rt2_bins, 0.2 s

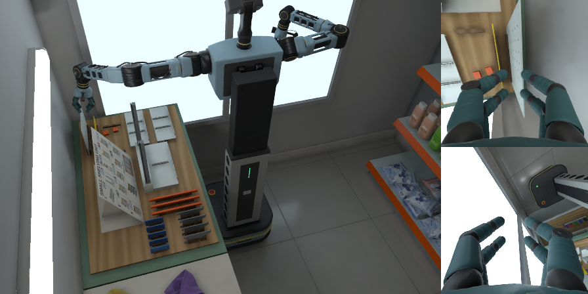R 357 -313 339, 6 12 -99, -87 50 1, 30, tips 19 -23 131, 19 24 131, -19 23 131, -19 -24 131. L 227 773 249, -5 20 -98, 9 98 20, 20, tips 19 18 131, 19 -18 131, -19 -18 131, -19 18 131. Base. Camera -1428 570 1611, 65 -21 -73, -28 -96 2

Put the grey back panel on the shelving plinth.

0 128 128 128 128 128 128 185 128 128 128 128 128 128 128 128 128 128 128 128 128 135 127 123 122 135 210 128 128 128 128 128 128 128 128 128 128 128 128 128 128 128
